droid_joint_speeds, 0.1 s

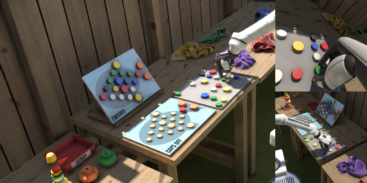R joints -3 4 122 -44 27 47, 612 -7 845, 0 0 -100, 93 -36 0, 21, tips 21 37 176, 22 96 178, 9 62 105, -14 57 94, -30 56 84. Torso joints 374. Base. Camera -575 1289 1764, 75 -46 -47, -58 -80 -16

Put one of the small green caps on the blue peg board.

[0.00, 0.00, 0.00, 0.00, 0.00, 0.00, 0.89, 0.000, 0.000, 0.000, 0.000, 0.000, 0.000, 0.000, 0.000, 0.000, 0.000, 0.000, 0.000, 0.000, 0.000, 0.000, 0.000, 0.000, 0.000, 0.00]
